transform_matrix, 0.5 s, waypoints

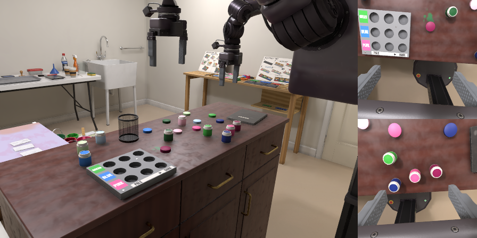R 472 -129 234, 0 0 -100, 4 -100 0, 93. L 450 246 342, 0 0 -100, 0 -100 0, 110. Base. Camera -142 803 429, 66 -68 -32, -71 -70 3
right matrix: 0.999 0.037 -0.002 0.472 0.037 -0.999 0.001 -0.129 -0.002 -0.001 -1.000 0.234; gripper: 0.093
left matrix: 1.000 0.000 -0.002 0.450 0.000 -1.000 -0.001 0.246 -0.002 0.001 -1.000 0.342; gripper: 0.110
base: 0.000 0.000 0.000

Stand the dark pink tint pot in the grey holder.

right matrix: 0.985 0.174 0.003 0.447 0.174 -0.985 0.001 -0.190 0.003 0.000 -1.000 0.081; gripper: 0.060
left matrix: 1.000 0.000 -0.001 0.450 0.000 -1.000 0.001 0.245 -0.001 -0.001 -1.000 0.342
